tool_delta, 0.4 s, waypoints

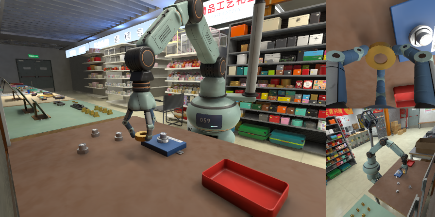R -71 203 548, 1 100 1, 100 -1 -2, 50, tips 0 -33 146, 29 16 146, -29 17 146. Base. Camera 280, 0 20 98, 100 1 0

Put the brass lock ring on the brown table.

R476477551500499539485t500525490i469483484m531480483 B500500500
